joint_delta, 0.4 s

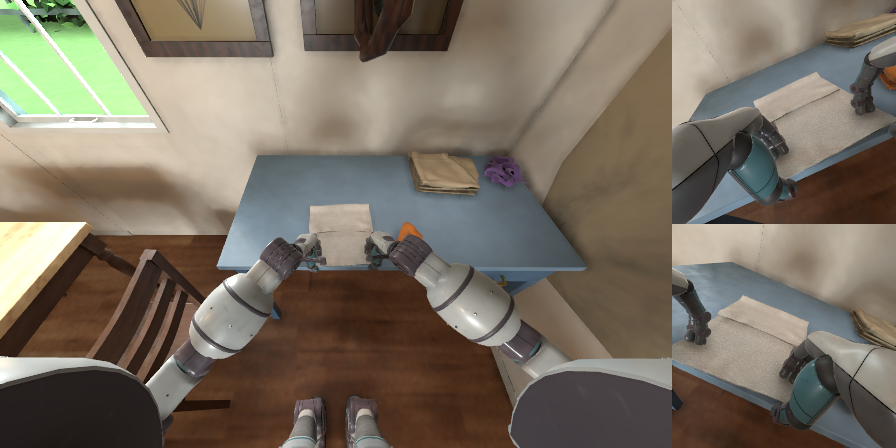R joints 13 40 -37 121 15 -67 55, 502 -124 825, -2 21 -98, 100 0 -2, 45, tips 21 25 153, 30 90 155, 6 91 154. L joints 8 26 -31 121 9 -72 45, 493 72 825, -2 -20 -98, -100 0 2, 44, tips 21 -26 153, 30 -90 155, 6 -90 154. Torso joints 570. Base. Head 0 52. Camera 101 0 1543, 61 0 -79, 0 -100 0

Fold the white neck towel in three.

R391498517531304620554499t500500500m500500500 L413504499521352647531501t500499500i500501500m500500501 T499 B500500500 E501500
